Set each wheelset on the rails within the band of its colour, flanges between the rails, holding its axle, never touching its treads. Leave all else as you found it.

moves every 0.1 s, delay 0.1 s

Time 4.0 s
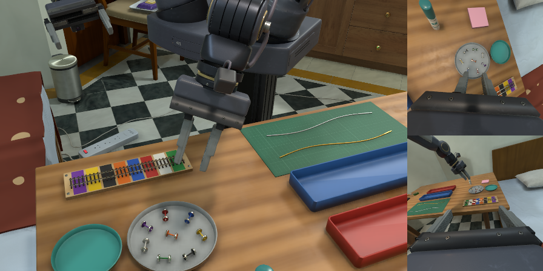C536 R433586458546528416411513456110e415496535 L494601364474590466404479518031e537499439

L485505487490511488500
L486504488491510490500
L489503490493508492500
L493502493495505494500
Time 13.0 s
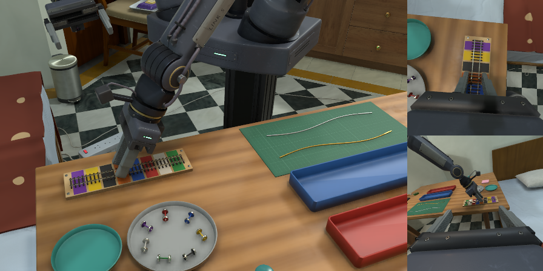C536 R433586458546528416411513456110e415496535 L459627394456588484465500594031e530515429

L510480490500502500500
L517483481500503500500
L522488475500505500500
L528495469500506500500
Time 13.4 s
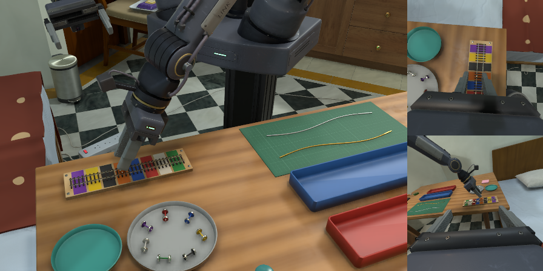C536 R433586458546528416411513456110e415496535 L463620388456588485468500595031e539514427

L530499466500507500500
L530502466500508500500
L530505465500508500500
L525509471500506501500
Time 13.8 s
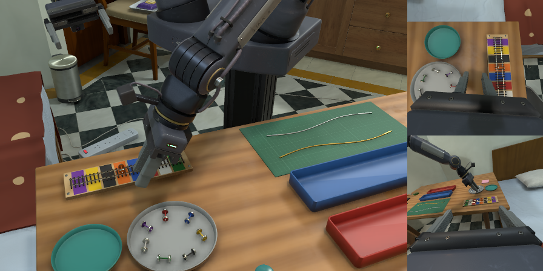C536 R433586458546528416411513456110e415496535 L475620374454588490479500598031e552522420

L520512478500504501500
L513512486500503500500
L507511492
L503507497
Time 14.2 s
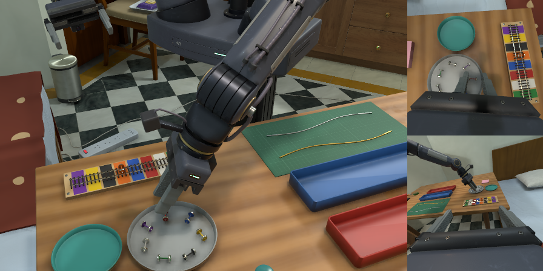C536 R433586458546529416411513456110e415496535 L483624366454588493485500599031e556530417

hold
L500499501
hold
hold
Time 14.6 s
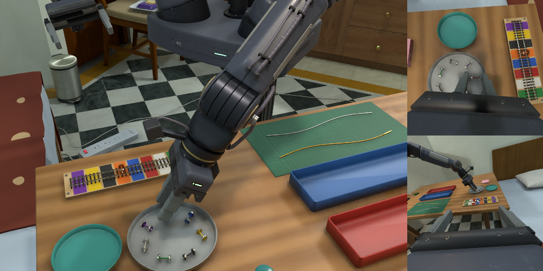C536 R433586458546528416411513456110e415496535 L483626365454588493484500599031e556530417

hold
hold
L500499501
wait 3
L500500501
L500502501500501500500
L501504501
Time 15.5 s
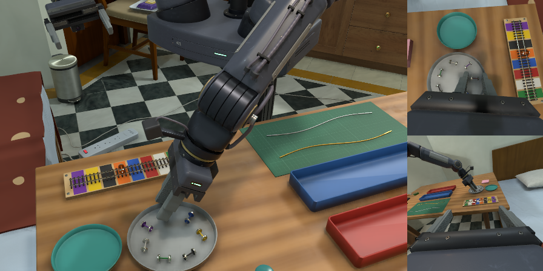C536 R433586458546528416411513456110e415496535 L483626365454588493485500599031e556531417

L501505500
L501504500
L500503501
L500503501
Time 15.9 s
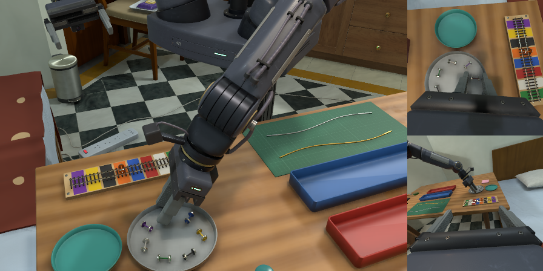C536 R433586458546528416411513456110e415496535 L483628365454588493485500599031e556532416

L500503501
hold
L501502501
hold
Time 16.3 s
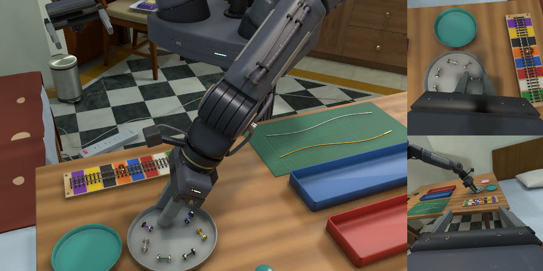C536 R433586458546528416411513456110e415496535 L483629365454588493485500599030e556533416

hold
hold
L500501502500500500497
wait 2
L500500501500500500496
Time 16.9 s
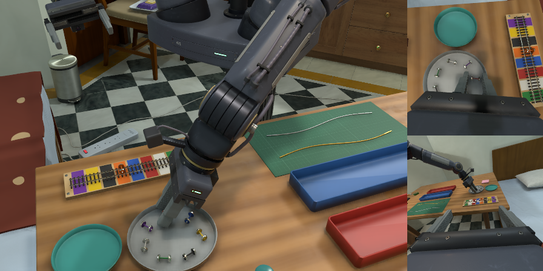C536 R433586458546528416411513456110e415496535 L483630365453588493485500599030e556533416

hold
L500499501500500500497
hold
hold
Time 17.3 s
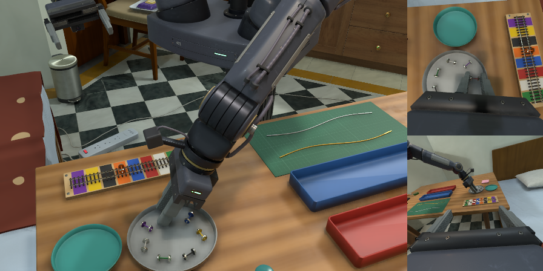C536 R433586458546528416411513456110e415496535 L483630366453588493485500599025e556533416

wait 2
L501493500500500500497
L500486501
L498480507500499500500
L496478513499498500500
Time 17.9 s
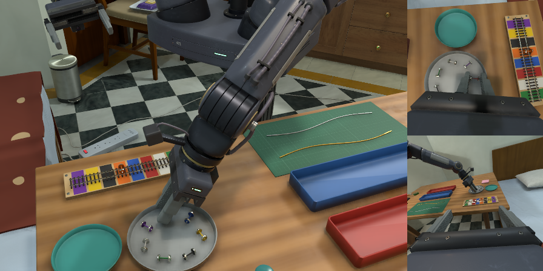C536 R433586458546528416411513456110e415496535 L483627366453588493485500599024e556530417

L494480523500496500500
L491484531500495499500
L488491538500494499500
L487497540500493499500
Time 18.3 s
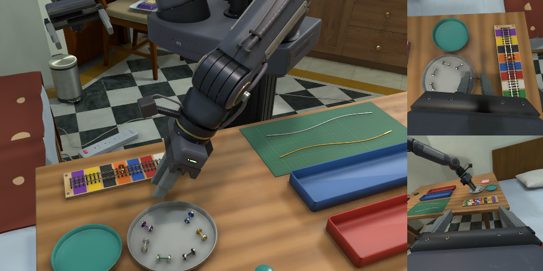C536 R433586458546528416411513456110e415496535 L479619376455589490479500598024e553518422

L487503542501492500500
L487505541501493500500
L489509536500494499500
L491511529500495499500
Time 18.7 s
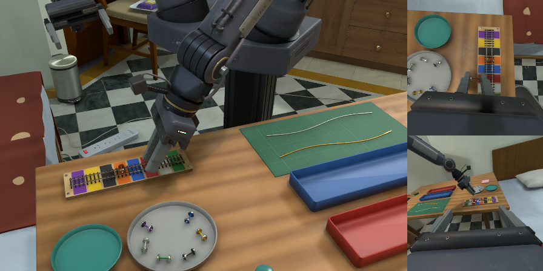C536 R433586458546528416411513456110e415496535 L474621392456589486469500595024e543510428

L495513519
L498512510500499500500
L500507505
hold
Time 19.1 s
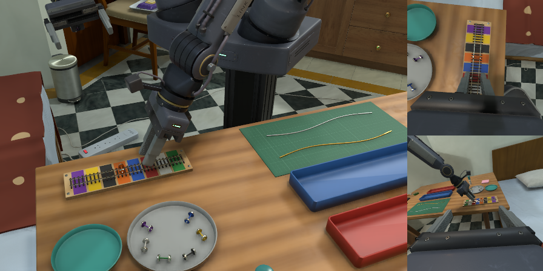C536 R433586458546528416411513456110e415496535 L472626399458589484465500594024e538510430

hold
L501500500
L501500500500500500496
L500502500500499500508
L500504500
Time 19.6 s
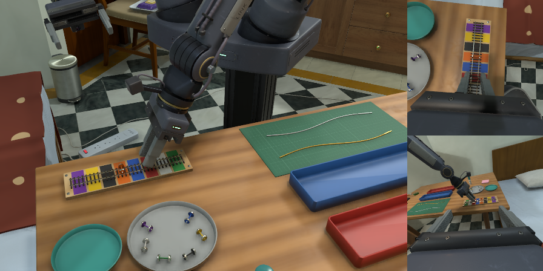C536 R433586458546528416411513456110e415496535 L472626399458589484465500594024e537510430

L500504500
L500503500
hold
L501501501
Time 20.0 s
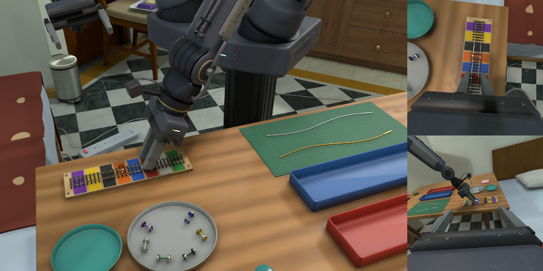C536 R433586458546528416411513456110e415496535 L471628399458589484465500594025e536511429

L501501500
hold
hold
hold
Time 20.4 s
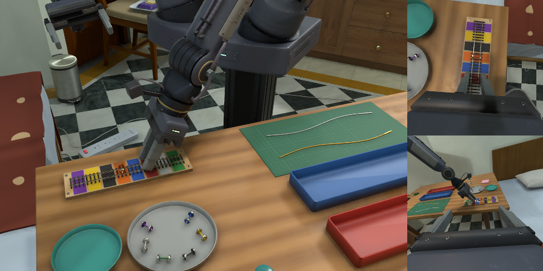C536 R433586458546528416411513456110e415496535 L471628399458589484465500594025e536511429

L502500500
hold
L501501500
L501501500
hold
hold
L501499500
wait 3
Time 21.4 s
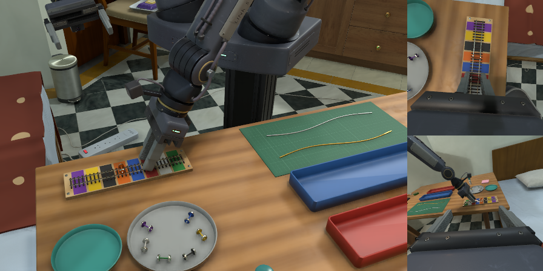C536 R433586458546528416411513456110e415496535 L471628399458589484465500594025e536511429

L501500500500500500510
L501500501500500500506
L501501501
hold
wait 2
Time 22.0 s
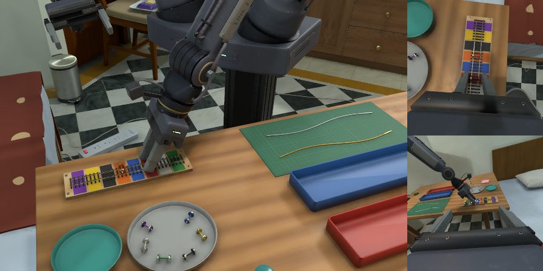C536 R433586458546528416411513456110e415496535 L472629399458589484465500594031e536512429

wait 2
L500493500
L501486500500501500500
L503481497500503500500
L506480493500505501500
L510483485500509501500
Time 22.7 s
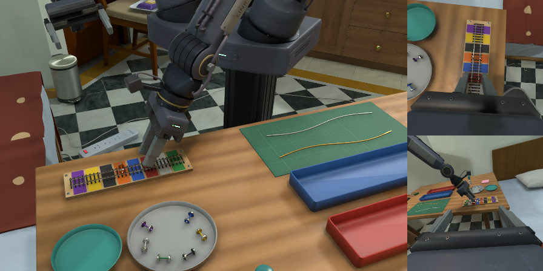C536 R433586458546528416411513456110e415496535 L472623398457589485467500594031e541509429

L513489481500512500500
L516494476500515500500
L518497474500517501500
L519499472500517501500
